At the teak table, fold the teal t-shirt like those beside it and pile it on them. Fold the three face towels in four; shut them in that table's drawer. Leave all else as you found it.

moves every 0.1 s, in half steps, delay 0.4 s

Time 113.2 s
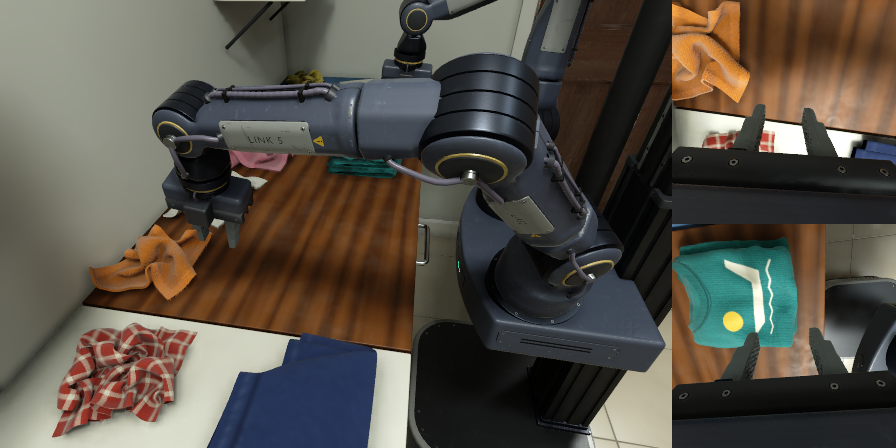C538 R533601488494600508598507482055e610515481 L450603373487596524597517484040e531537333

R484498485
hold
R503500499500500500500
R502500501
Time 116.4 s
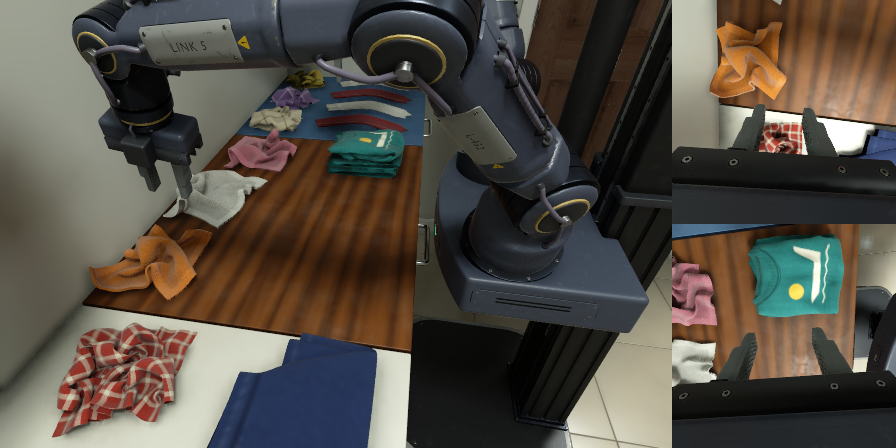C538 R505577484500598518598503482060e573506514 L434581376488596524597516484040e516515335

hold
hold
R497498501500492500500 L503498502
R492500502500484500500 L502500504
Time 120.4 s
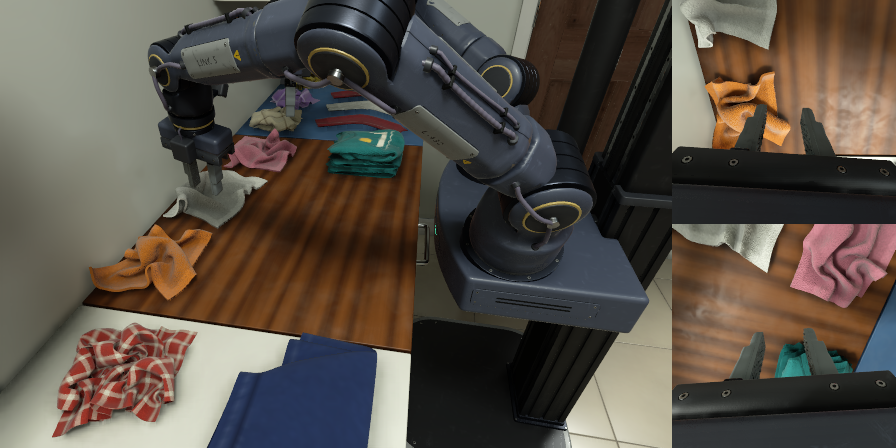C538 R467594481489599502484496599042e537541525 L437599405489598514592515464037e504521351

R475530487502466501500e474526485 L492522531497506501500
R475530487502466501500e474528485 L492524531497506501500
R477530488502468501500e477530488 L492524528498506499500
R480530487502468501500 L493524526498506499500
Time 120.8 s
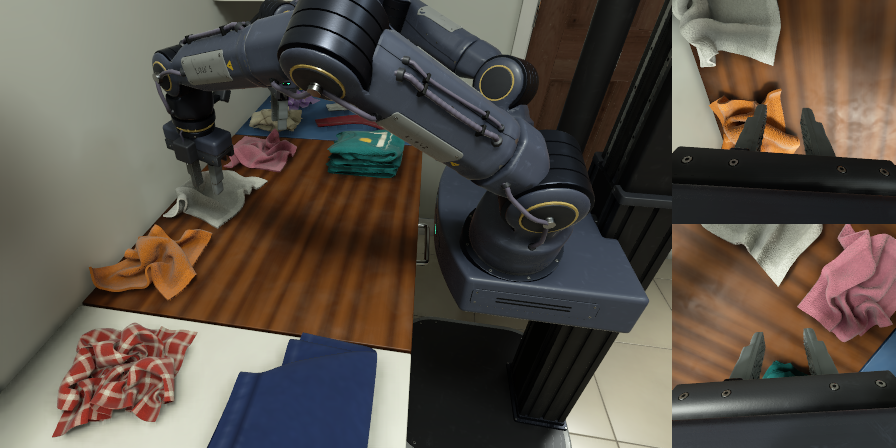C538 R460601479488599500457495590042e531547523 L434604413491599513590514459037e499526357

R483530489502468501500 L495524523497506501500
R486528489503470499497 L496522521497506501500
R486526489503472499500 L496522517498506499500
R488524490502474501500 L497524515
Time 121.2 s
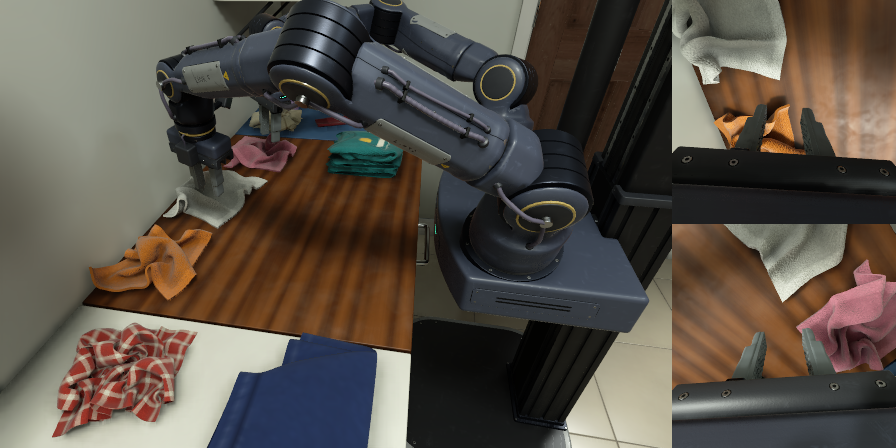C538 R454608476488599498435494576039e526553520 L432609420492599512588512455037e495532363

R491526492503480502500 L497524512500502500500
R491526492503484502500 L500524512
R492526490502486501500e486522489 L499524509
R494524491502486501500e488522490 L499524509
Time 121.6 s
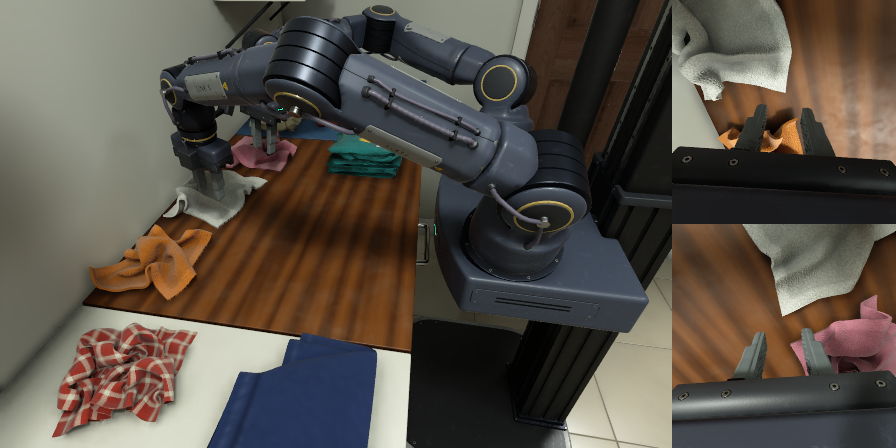C538 R450615473489599497419493558036e522557518 L431615425493599510586511450037e492537369

R495524492503488502500e488518490 L500524507
R497524493503488502500e489516491 L500524507
R497522493502488501500e489514491 L500524504
R496520495502490501500e491514492 L500522504
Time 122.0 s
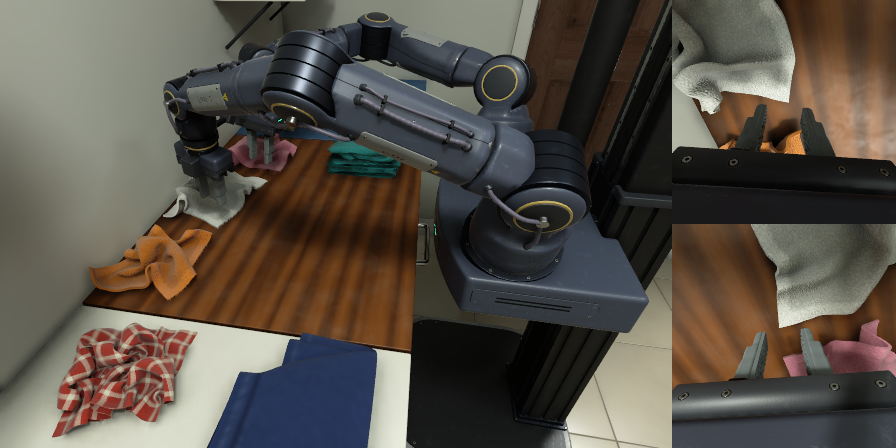C538 R448621472489599497412492547036e520561516 L430621427494599510586510450037e490541372

R498512496e494508494 L501512503
Re496504495
R503496499500500500500
hold
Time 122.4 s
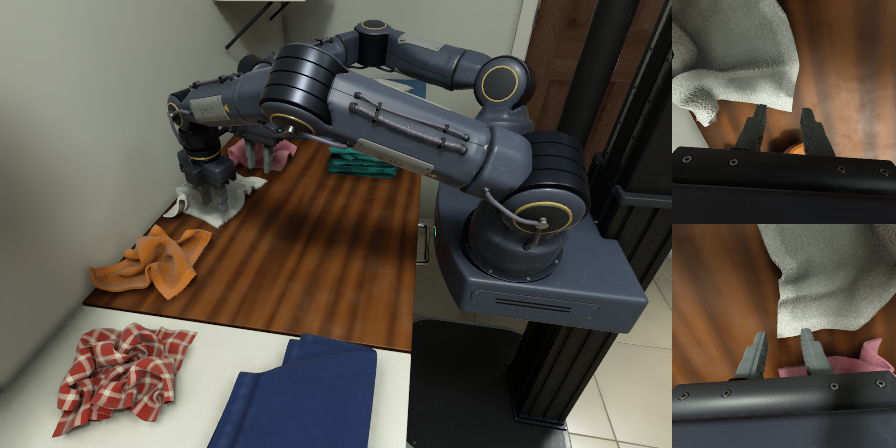C538 R446626470489599498408490538036e519564514 L429626429494599510586510450037e489544373

hold
hold
R501510503501504498500 L503510499
R500522504503508499500 L502522501499500502500
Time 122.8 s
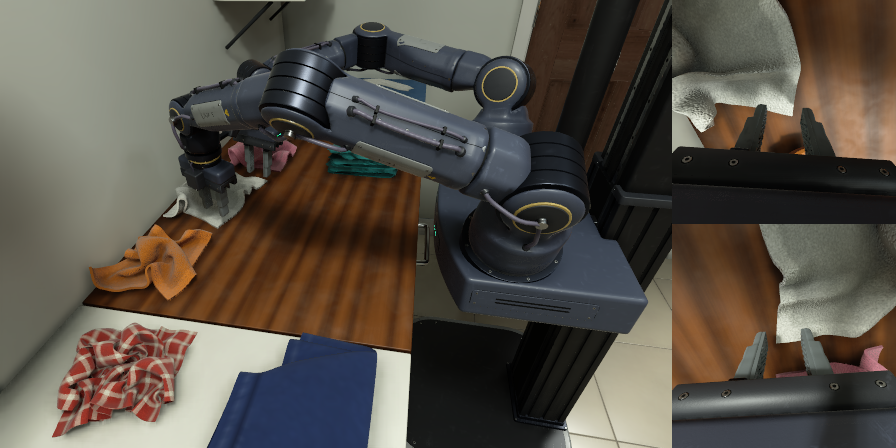C538 R446628470488599499407490535036e518565514 L429628430494599510586510450037e489545374

R498528503503510499500 L501528503
R499526502500510500500 L502526504497500501500
R502524501500508500500e493520496 L502524501
R502518501e497518498 L501518498
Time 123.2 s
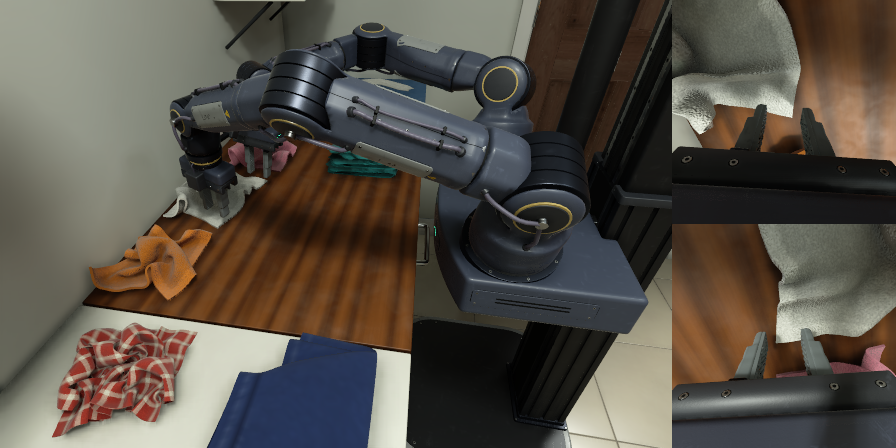C538 R446630470489599499408490537036e518565514 L429630430493599510586511450037e489546374

R503512499502502501500 L500514496
R502508501 L501508498
R502504501500500500500
hold
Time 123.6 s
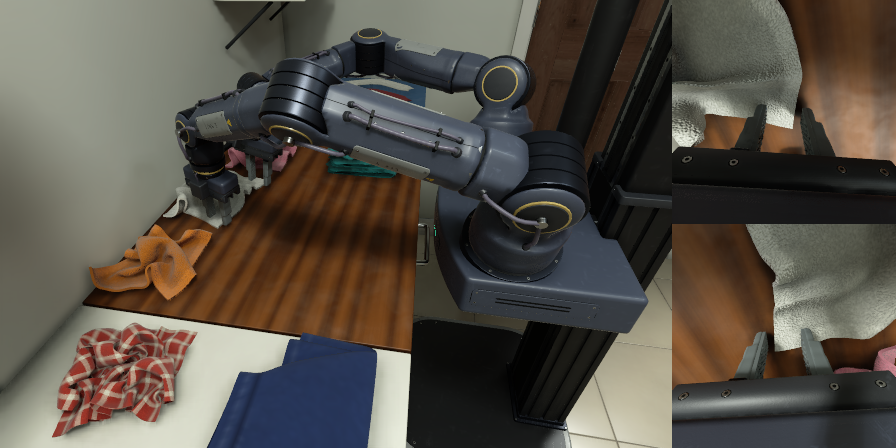C538 R445636471490599501410490543036e517568513 L429636431493599508586510449037e488549376

hold
hold
R502504501500500500495 L503504499500500500493
hold
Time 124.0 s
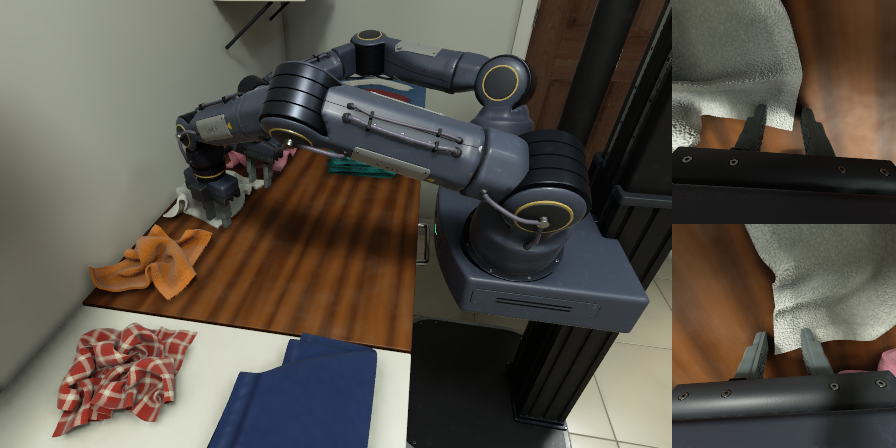C538 R445637471489599501411490544036e517569513 L429637430493599508586510450037e487550376

hold
R502504501502500501500
hold
R500504500502500501497
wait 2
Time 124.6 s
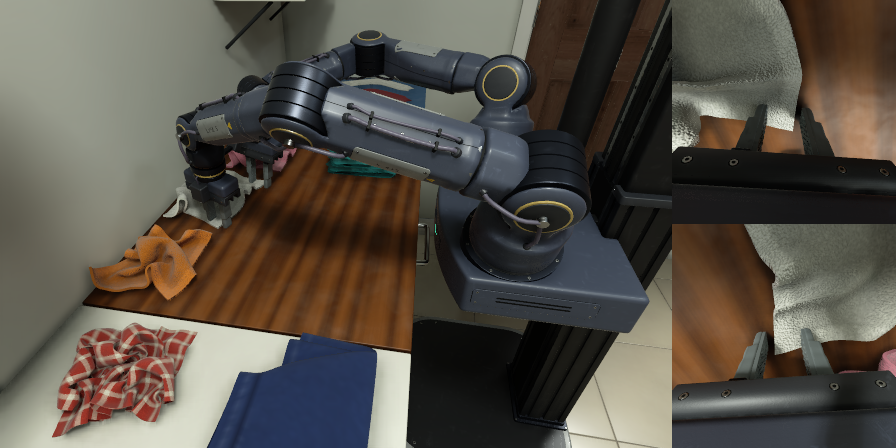C538 R446637471490599501411491544034e517569513 L429637430493599508586510450030e487550377

R499502502499500502495 L499502502502500501493
R496502502 L498502503
R495502504500500500495 L495502504502500501490
R495502504 L495502504
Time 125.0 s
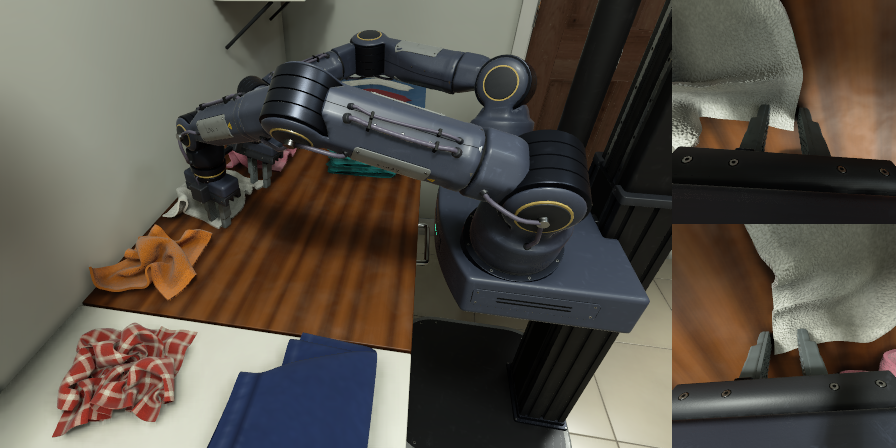C538 R446637471490599502411490544029e517569512 L429637430493599508586510450030e487550377

R496502502502500501494 L495502504501502503490
R496502502 L495502504501500503492
R496502502500500500496 L496502502500500500490
R493502503 L495502504
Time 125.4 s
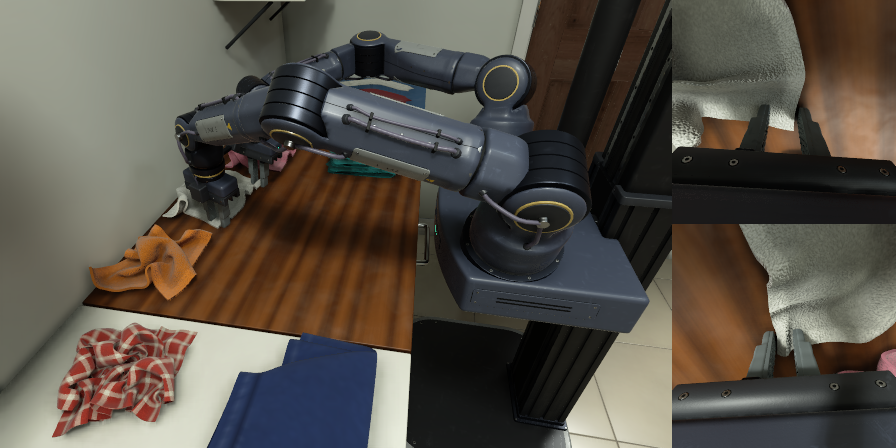C538 R445637471490599501411491544019e517569512 L428637430493599508586510450026e487550377

R496502502500500500495 L495502504500500500493
R496502502 L498502503502500501495
R496502502 L499502502
R496504502 L498502503
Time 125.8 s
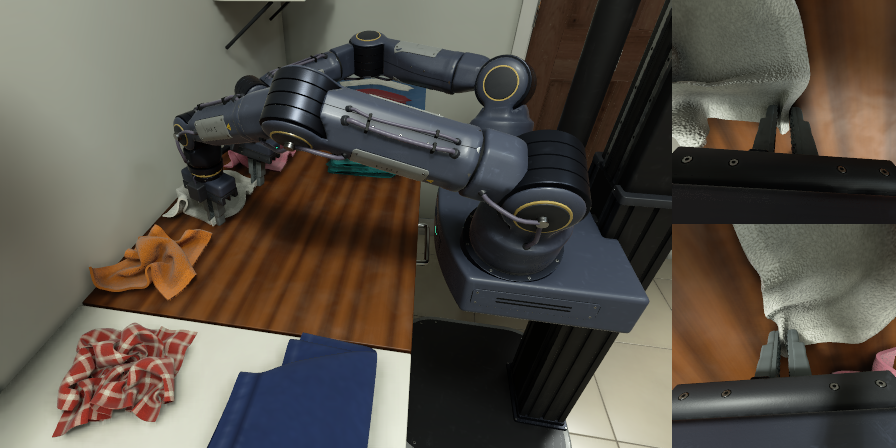C538 R443637472490599502411490544008e516569512 L427637431493599508586510449010e487551378

L498502503
R499502502 L499502502498500499490
hold
L503502499500500500500
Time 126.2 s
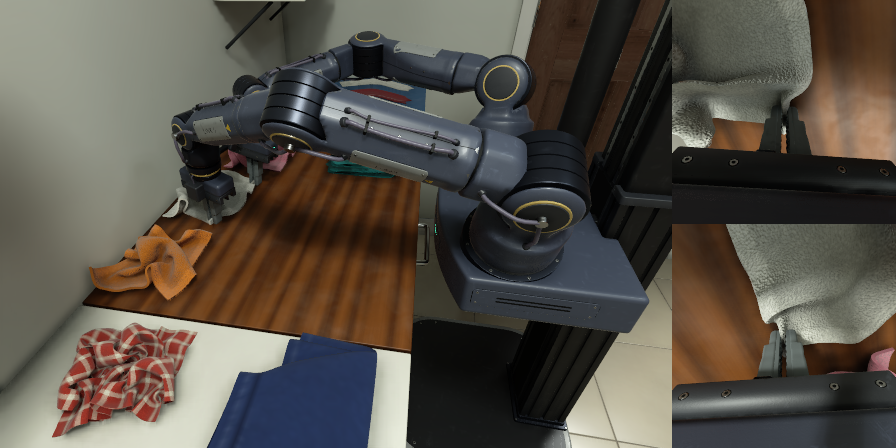C538 R442637472489599502411490544005e516569511 L426637432492599509586511450005e487552379

hold
hold
R504484500 L506484499
R504466500 L508464495
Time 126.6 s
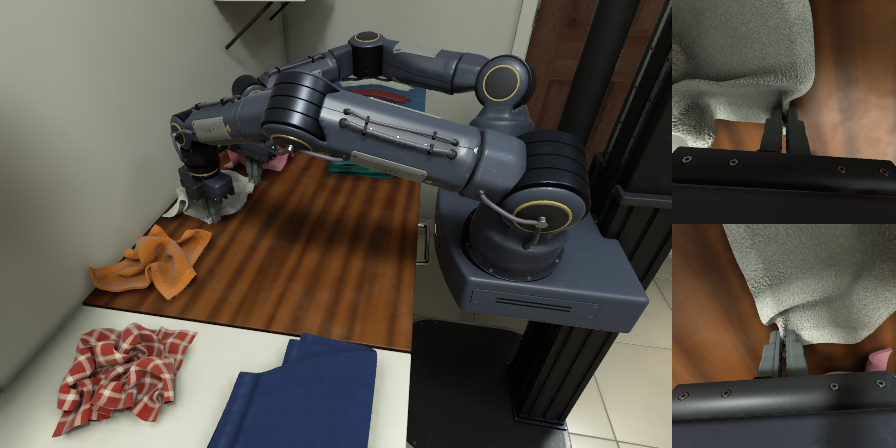C538 R442637473489599502411490544005e515569511 L425637432493599508586510450004e487553380

R507452500500498500500e505480503 L510450495500498500500
R510446499500494500500e507484507 L516446494500494500500
R512442503502488501500 L522442492499486502500
R516440505503484502500 L524440492499480502500
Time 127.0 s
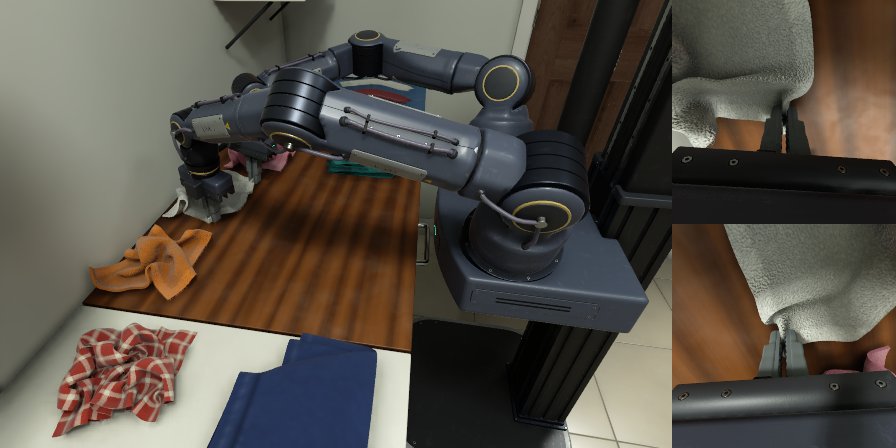C538 R442635473489599502411490544004e516569511 L426635432493599508586511450004e487552379

R520438506503482502500 L529440488499476502500
R522436507502480501500 L534440488498474503500e524452482
R525434506504478500500 L538438489498472503500e527450484
R528434504504480500500 L541436488499474502500
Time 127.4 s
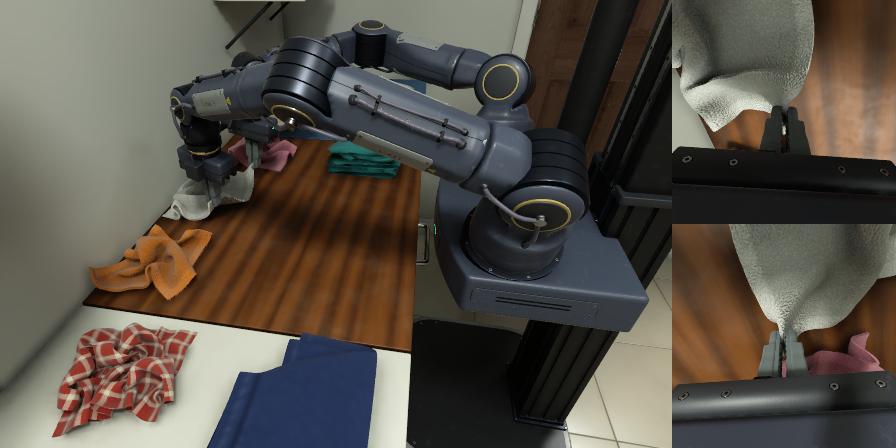C538 R444623473489599502408489538004e517563513 L429623431491599507589511456004e490543377

R531434503502486501500 L541434488499480502500
R532432502500492500500e518470509 L541436491498488499500
R533432500499498497500e516472505 L540434493
R534434498e515470503 L540434493499498497500
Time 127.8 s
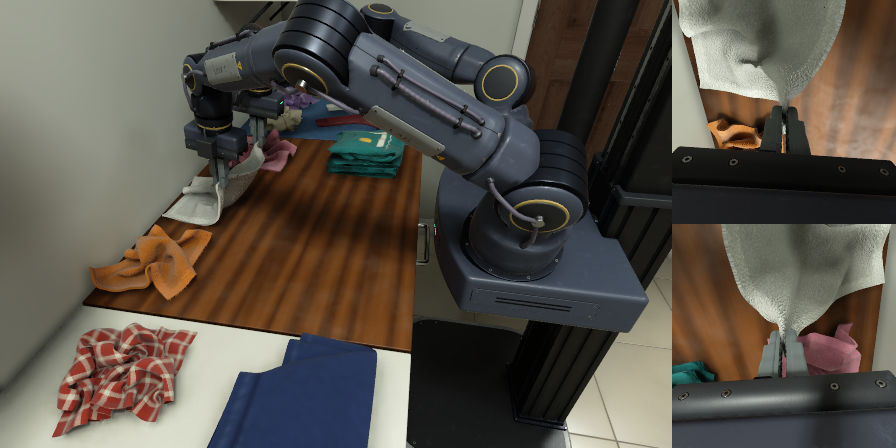C538 R448609475487599503404487523004e521555516 L436610429487599504596513474004e495531373

R537436498499500497500 L540434493
R540440497500498496500 L540438493499500497500
R540440497 L541438491
R539444494499500497500 L541444491499500497500
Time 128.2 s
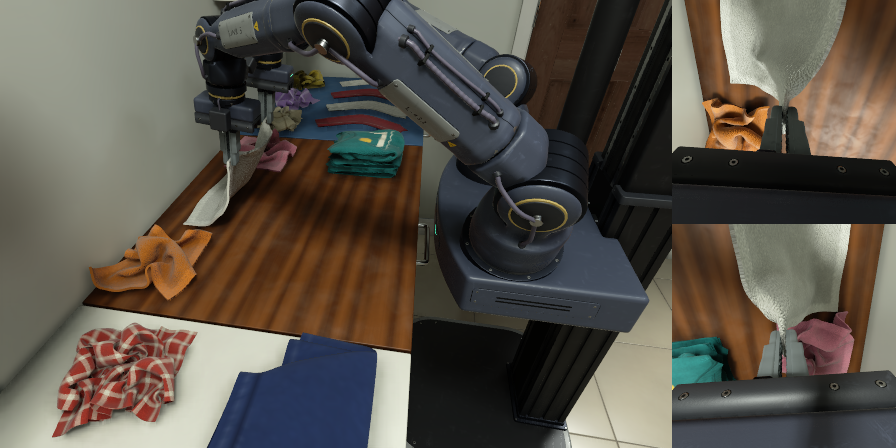C538 R455595476488599502403487519004e526548518 L445595427487599502597513481004e503520369

R539448494499500494500 L540448493499500494500
R538452496499500494500e522464495 L542450494499500494500
R538456496500500496500e525462495 L540454493499500494500
R539460494500500496500e526462493 L540458493499498494500
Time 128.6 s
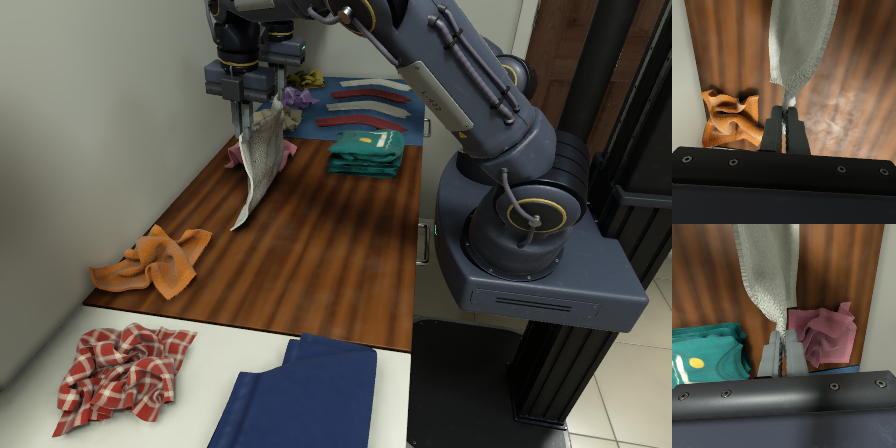C538 R464581475489599502402489518004e531539519 L454582425489599502598512481004e510512366

R536466492e527462491 L536462492499498494500
R530470493498500496500e520472494 L530468493
R519482496 L519482496
R507494500
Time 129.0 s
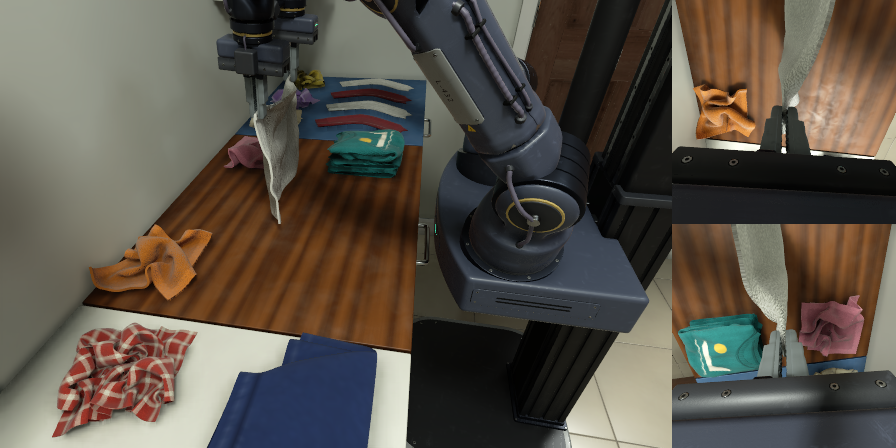C538 R472571474493600502402493519004e537531519 L462571424493600501598508481004e516508363

hold
hold
hold
hold
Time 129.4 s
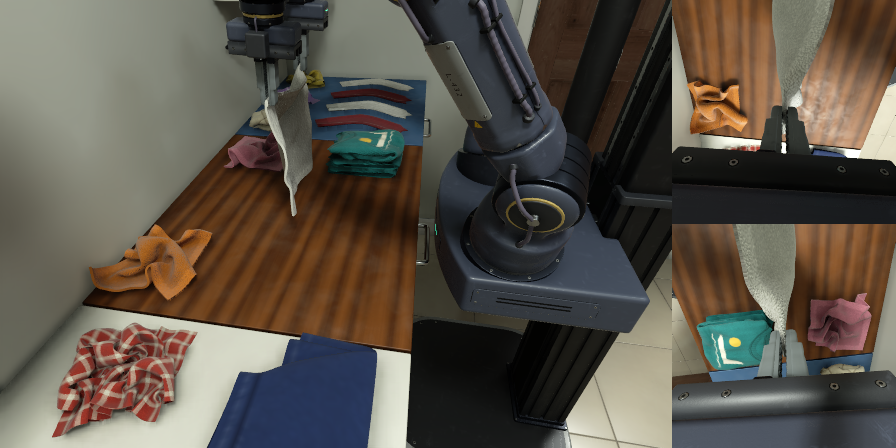C538 R477566473495600501402495519004e542525518 L468566423494600501598506482004e520505361

R502498497
L502498497
hold
hold
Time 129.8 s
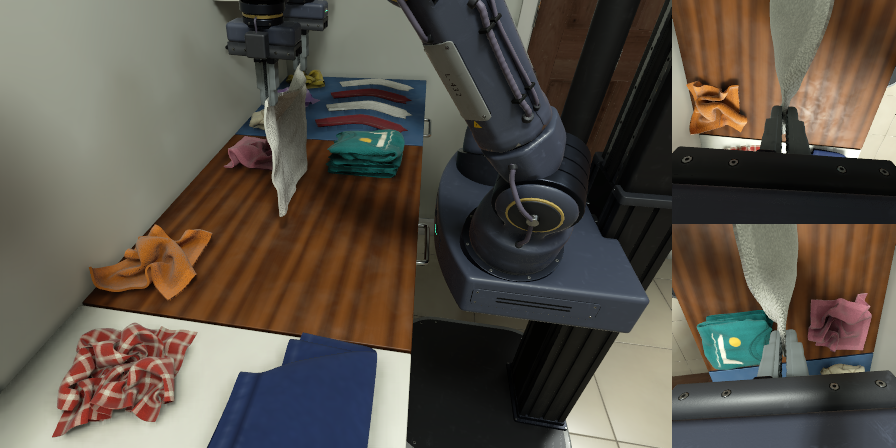C538 R477566473495600501402495519004e542525518 L467566423494600501598506481004e520505361

hold
hold
hold
hold
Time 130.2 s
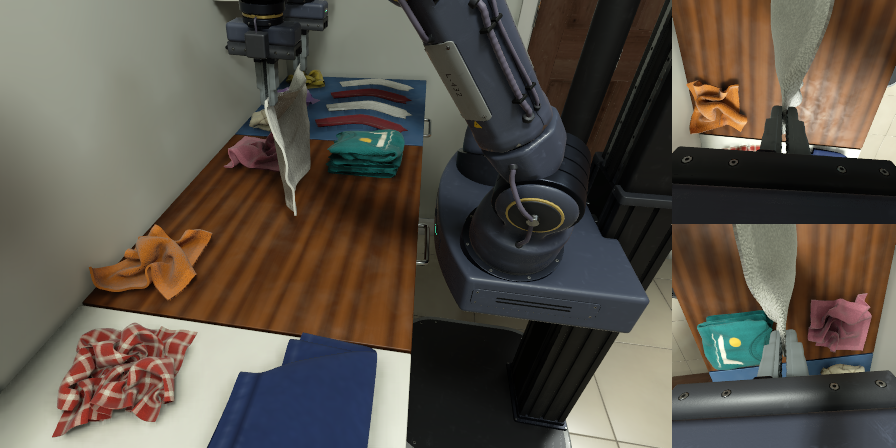C538 R477566473495600501402495519004e542525518 L467566423494600501598506482004e520505361

hold
hold
hold
hold
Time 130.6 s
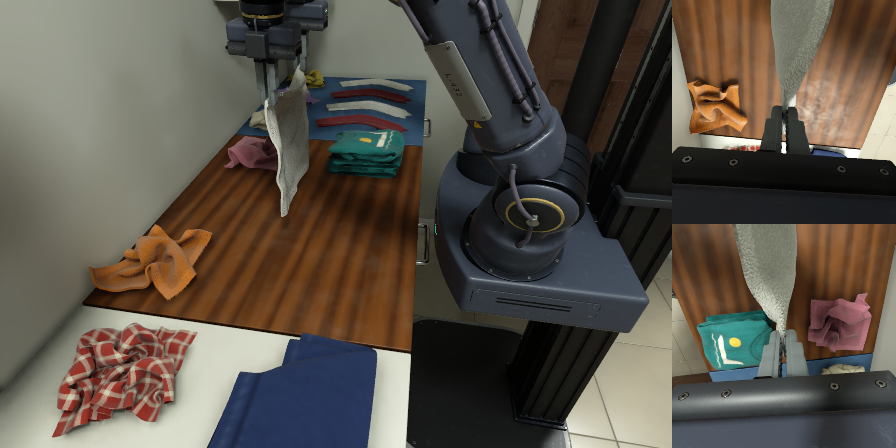C538 R477566473495600501402495519004e542525518 L467566423494600501598506481004e520505361

hold
hold
hold
hold
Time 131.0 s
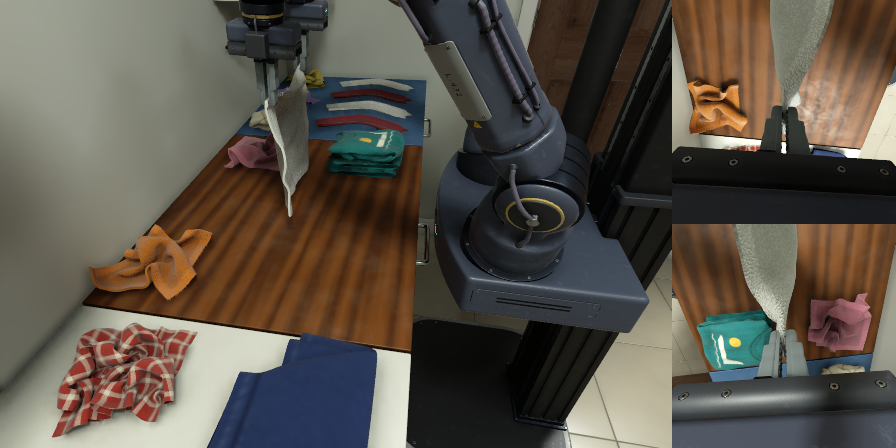C538 R477566473495600501402495519004e542525518 L467566423494600501598506481004e520505361

hold
hold
hold
hold
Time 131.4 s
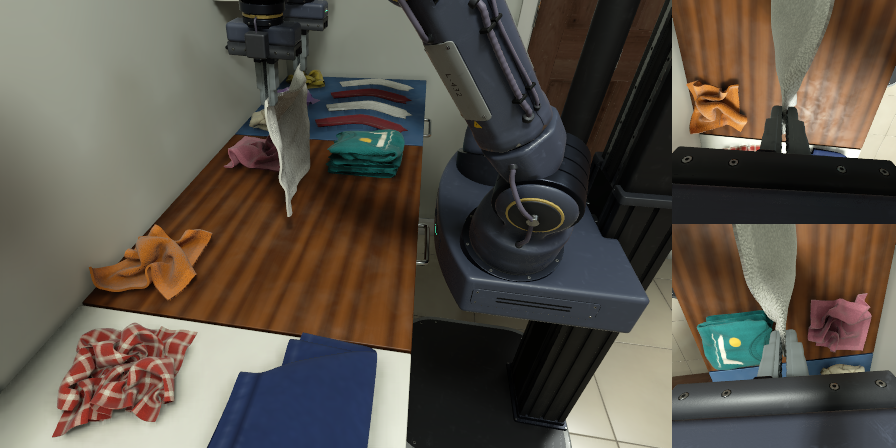C538 R477566473495600501402495519004e542525518 L467566423494600501598506481004e520505361

hold
hold
hold
hold
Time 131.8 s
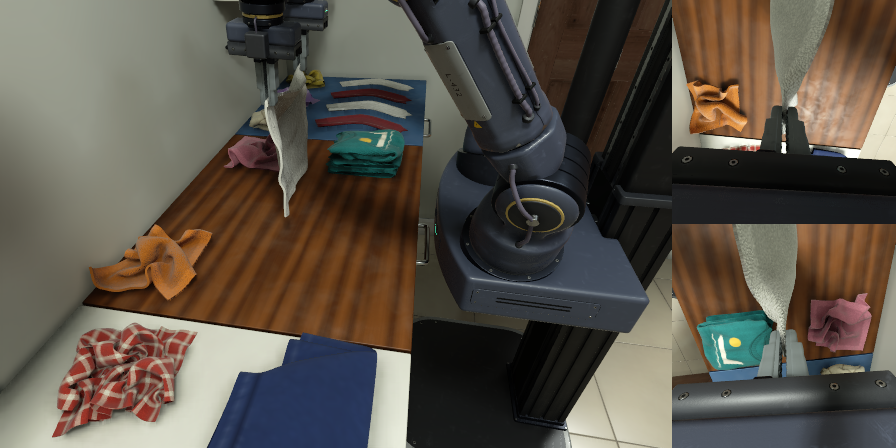C538 R477566473495600501402495519004e542525518 L467566423494600501598506481004e520505361

hold
hold
hold
hold
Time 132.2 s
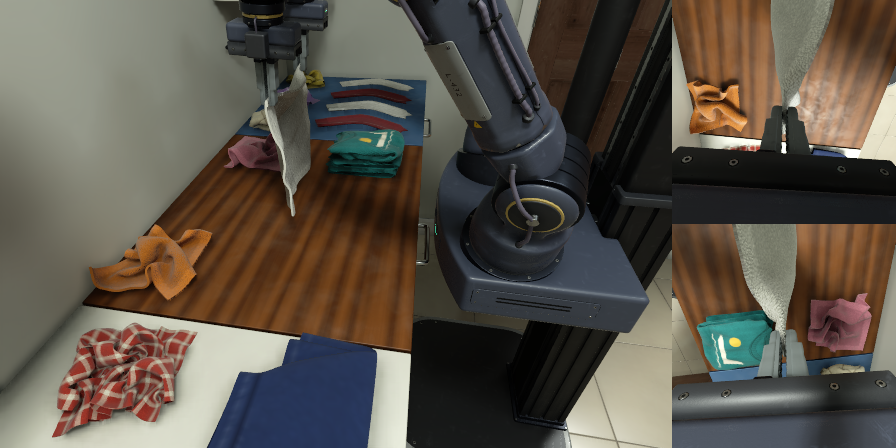C538 R477566473495600501402495519004e542525518 L467566423494600501598506481004e520505361

hold
hold
hold
hold
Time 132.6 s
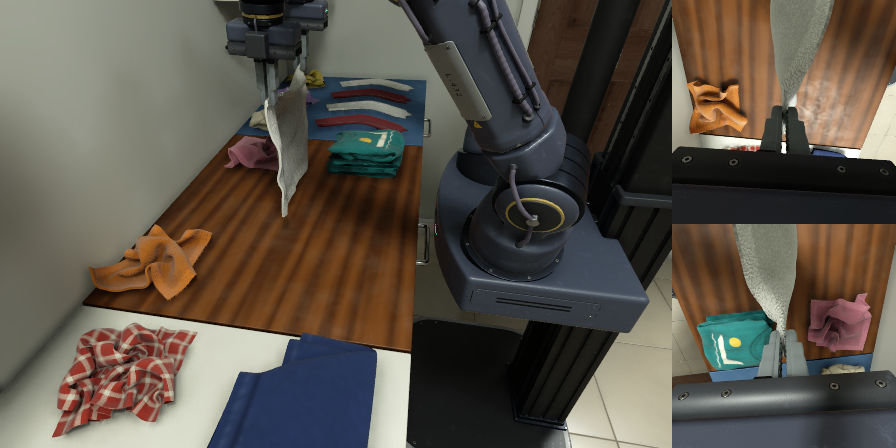C538 R477566473495600501402495519004e542525518 L467566423494600501598506481004e520505361

hold
hold
hold
hold
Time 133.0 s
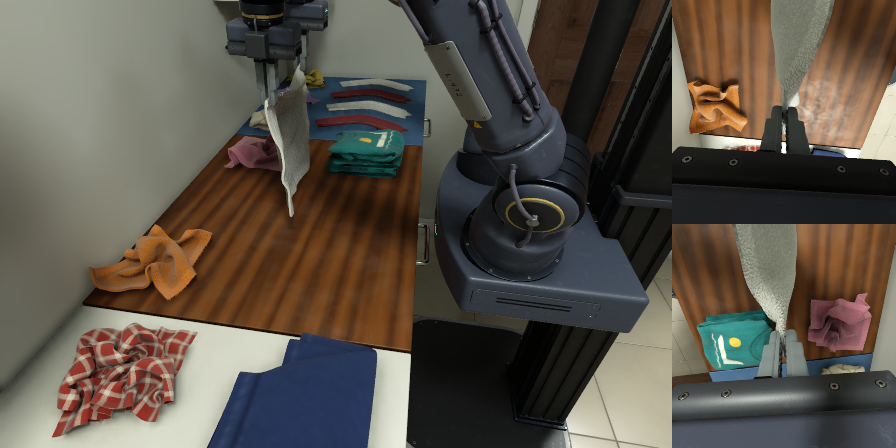C538 R477566473495600501402495519004e542525518 L467566423494600501598506481004e520505361

hold
hold
hold
R504514500 L503516495
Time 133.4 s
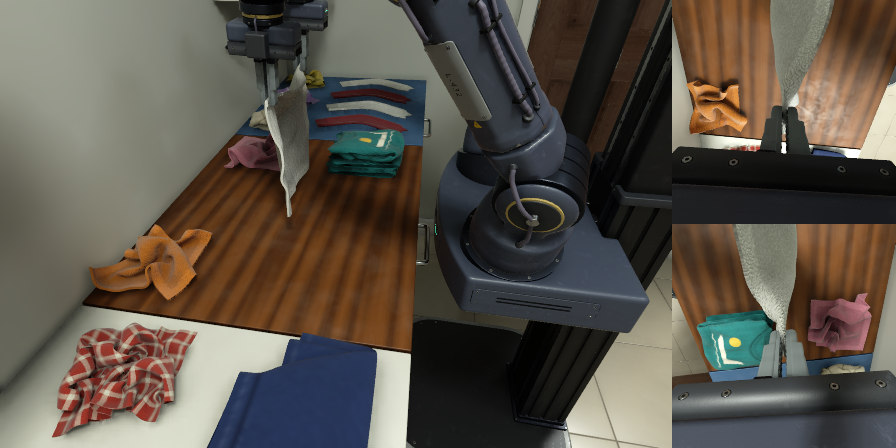C538 R477566473495600501402495519004e542525518 L467566423494600501598506481004e520505361

R507532504501498503500 L503532492502500501500
R510538506 L506538490502500504500
R514536504502500504500 L511536490
R520534499501500506500 L517534492500500504500
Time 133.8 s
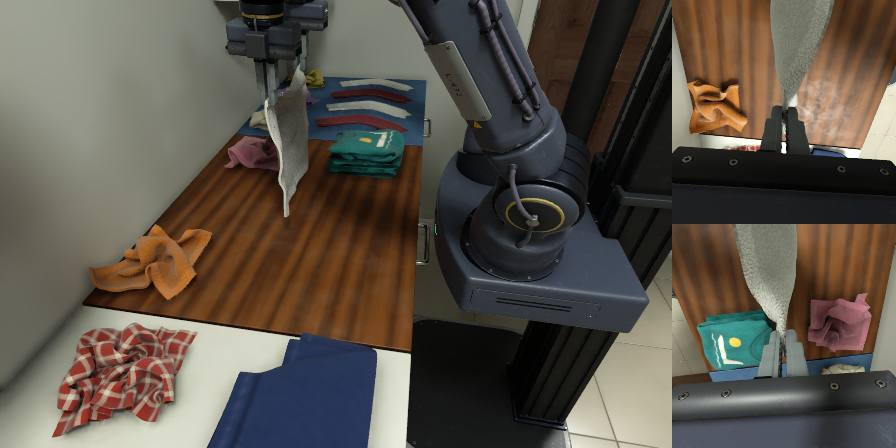C538 R477567473495600501402495519004e542525518 L467567423494600501598506481004e520505361

R524534496501500506500 L523532494501500506500
R535528494501500506500e523504520 L536528492501498506500
R545526489501500506500 L545528489501498506500
R550528489501500506500 L550528489501500506500
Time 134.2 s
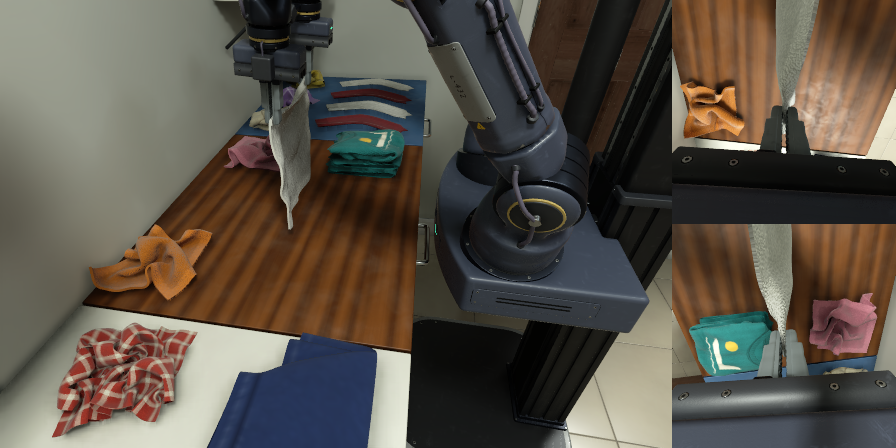C538 R479575474492600502402492519004e544526521 L469575421492600501598508481004e521505359

R550530489500500504500 L550530489501500506500
R547532490500500504500 L547532490
R547534490 L547534490501500503500
R546534492501498503500e521502511 L546534492502500504500
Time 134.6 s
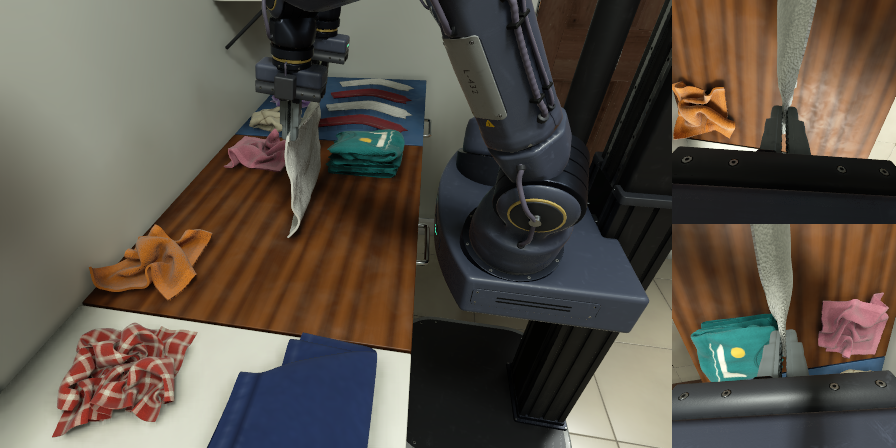C538 R487582473488599503403487519004e550526525 L477582419488599502598513482004e525502356

R546536492501498503500e521502511 L547536490502500504500
R547534490501500503500e519500507 L546534492
R547532490e517500506 L544532490
R544532490e513500506 L544532490
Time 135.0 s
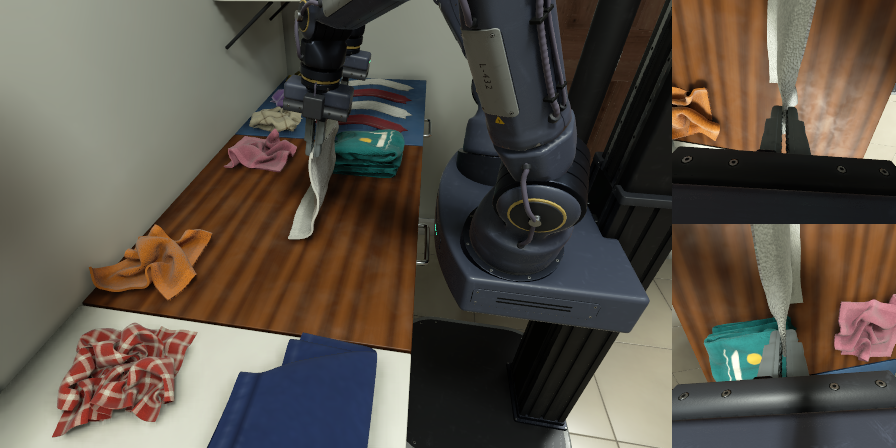C538 R497590471485599503403485519004e557524527 L487590417485599503597516481004e530500353

R544532490 L545532489
R541528491 L541530491
R540528493 L541528491
R538526493499500494500 L539526492498500496500
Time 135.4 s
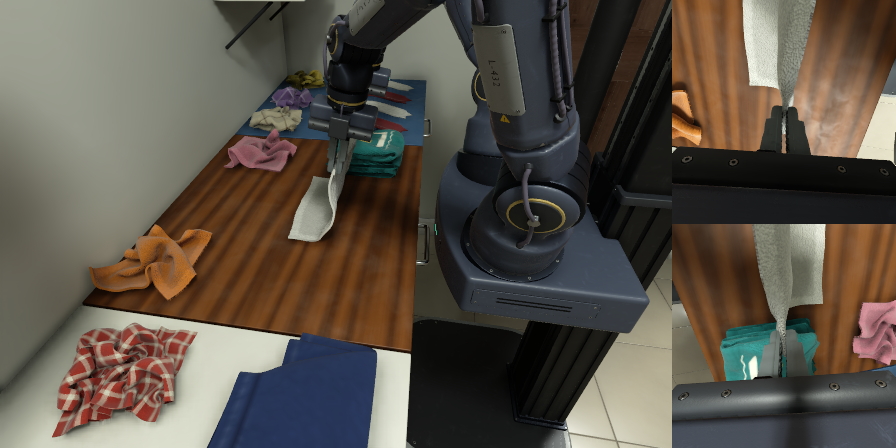C538 R507598469483599503403483519004e562524529 L497598416484599503597517482004e533499352

R536526492498500492500 L536524492498498492500
R533524493498500492500 L532524494498498492500
R529518492500498493500e490512508 L528520494500500493500
R518510495e492510505 L518510495
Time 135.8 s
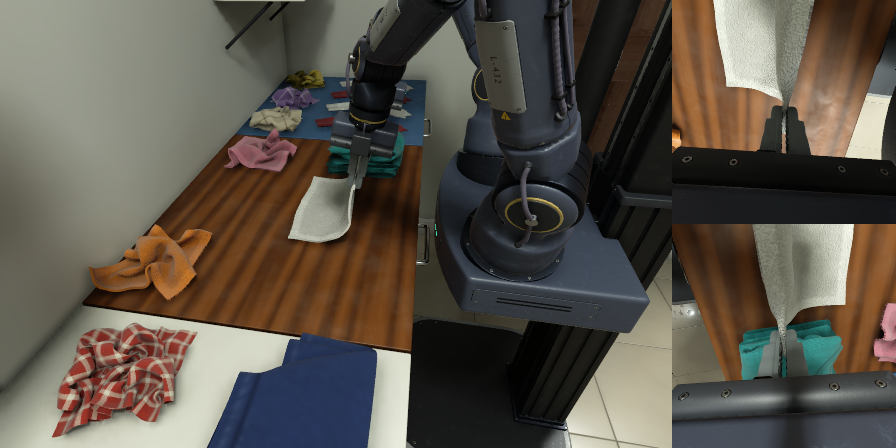C538 R516604468484599503403484519004e564524529 L506604414484599503597516481004e534498353

Re499502502 L507502497
hold
hold
hold
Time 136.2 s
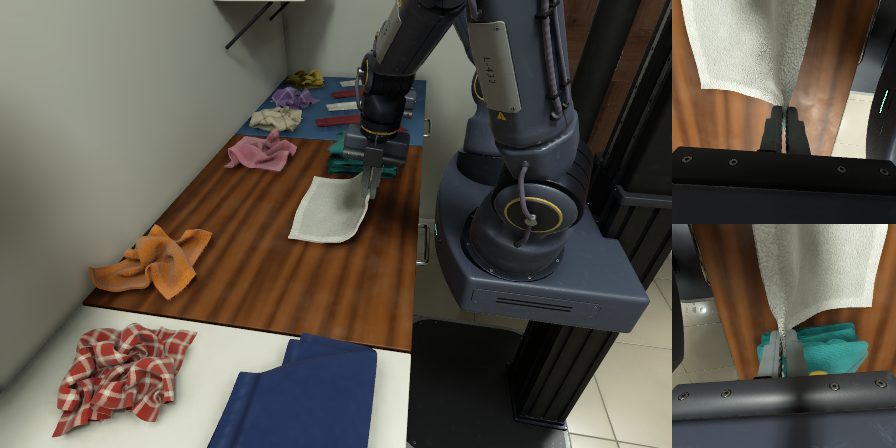C538 R522609466490599502402490518004e563525530 L512609413490599502598511482004e532498355

hold
R488498500499500494500 L487500499499500494500
R473498502498500489500 L472500499498500489500
R462500504496500483500 L464500501496498483500
R462500504496500483500 L461498501496498483500
R459498505496500483500 L460498503496500483500
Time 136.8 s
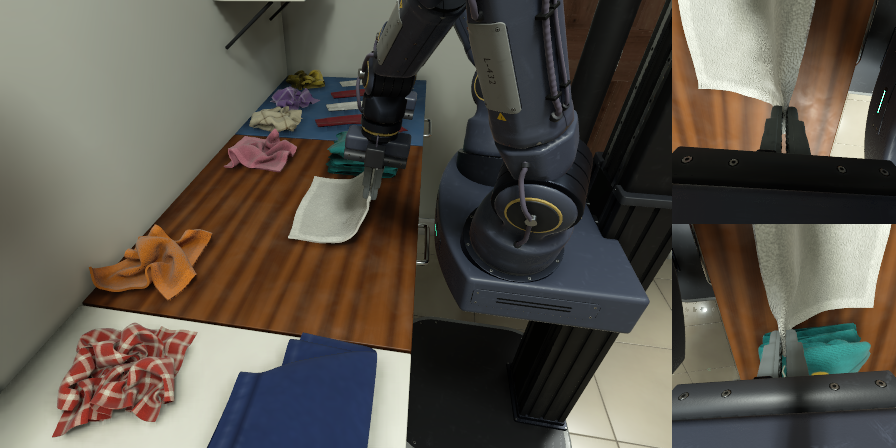C538 R522609466490599502402490518004e563526530 L512609413490599502598511481004e532499355

R458500506497500482500 L459500505496500483500
R455506507497500482500e448540495 L453506506496500481500
R452510507496500481500 L452512507497500479500
R452516507497500479500 L452516507497500479500
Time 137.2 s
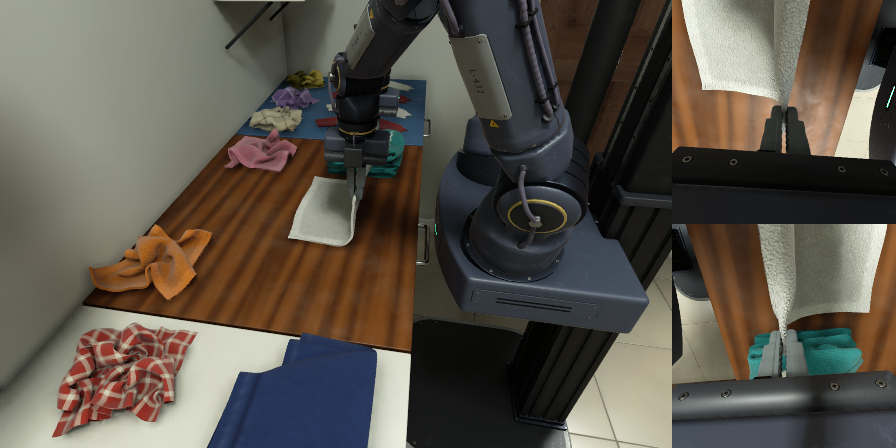C538 R515610467501600499402501519004e555531531 L504609413501600500598499482004e525502355

R454522508497500479500 L454520508495500478500
R457526508497500479500 L455526507495500478500
R460526507496500476500 L460528507495500478500
R462530507496500476500 L462532507495500478500
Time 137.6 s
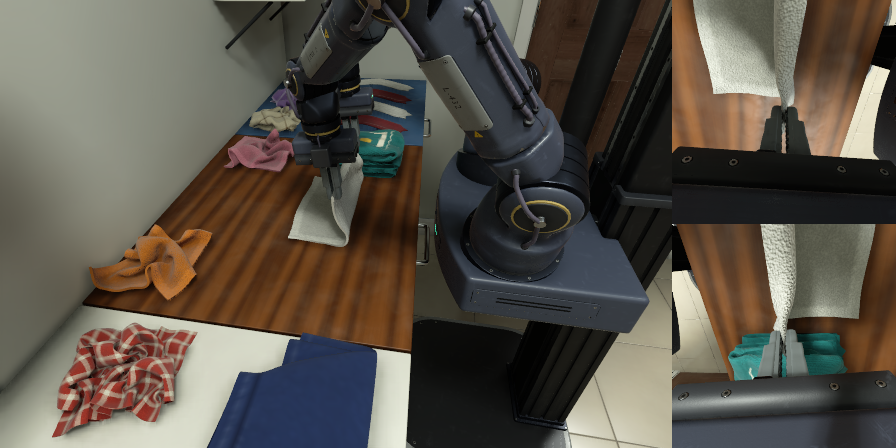C538 R504611469515599497403516518004e545538530 L494611414515599497597485482004e515509358

R464536508495500478500e451556476 L465536506495500478500
R471538505496500481500e457556475 L471536505497500479500e453572525
R473538504496500481500 L475538503497500479500
R479536503497500482500 L480538501496500481500
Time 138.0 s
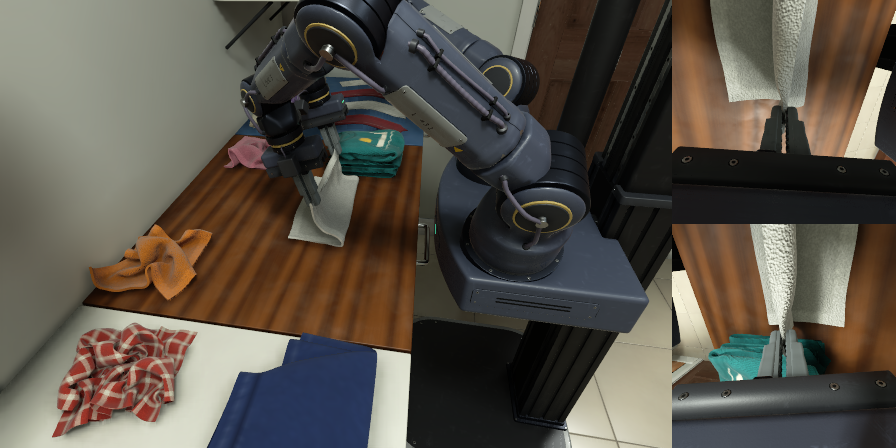C538 R494616471533594494407533518004e533548525 L484616416532595494593468483004e502521363

R484536502498500484500e467530467 L486536503496500483500
R489534502500500486500e473522468 L491534503497500486500
R492528502499500487500e475520469 L493532500498500489500
R496516500 L497518501500500493500
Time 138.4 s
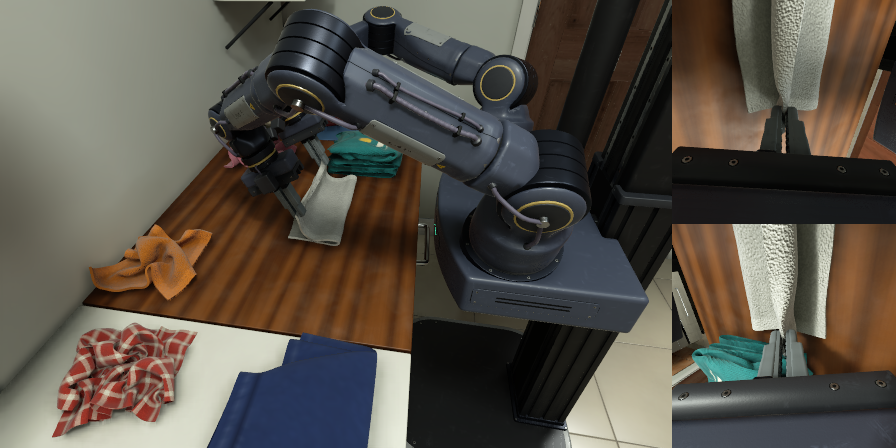C538 R487625472548587491414549516004e524559520 L477625418547588491586452484004e492536369

L501504498499500497500
R503498499500500500500
hold
R500500500500500500510 L500500500500500500510
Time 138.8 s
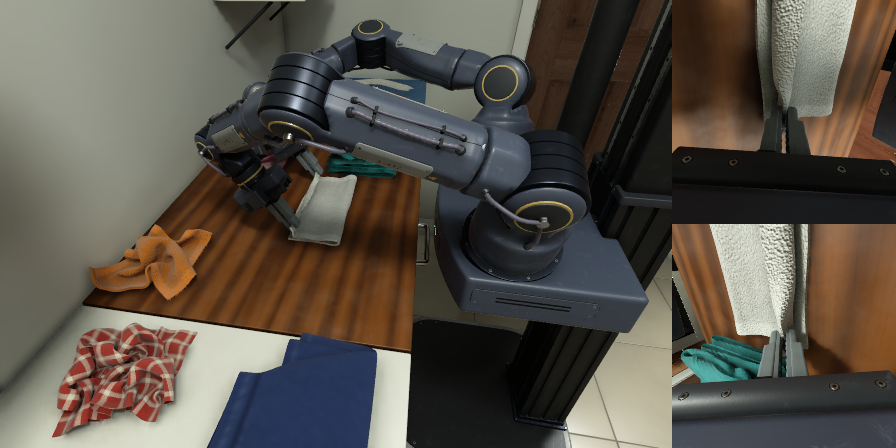C538 R484632473557581489420558515004e518564513 L474632418557582489580442485004e488548374

R500500500500500500508 L502500501500500500508
R503500499500500500516 L503500499500500500516
hold
R501496498 L501496498
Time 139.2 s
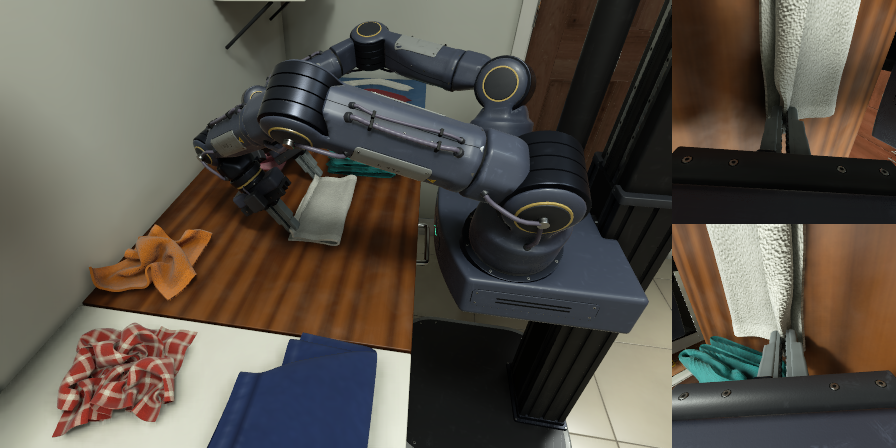C538 R483633473558581489421559515004e517565513 L473633418558581489580441485004e488549374

R496494500 L497494501
R492494502e491494487 L492492502
R486494503e489490481 L486492503
R482490503e485496479 L480492501
